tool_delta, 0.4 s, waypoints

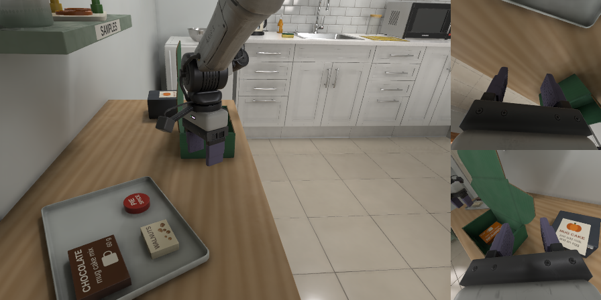R -72 233 1017, -70 14 -71, -71 0 70, 50. L -36 297 552, 0 100 0, -61 0 79, 62. Base. Camera 402, 1 47 88, 100 -3 0

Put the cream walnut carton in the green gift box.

R500501500499500500500 L579459513500499420500 B500500500
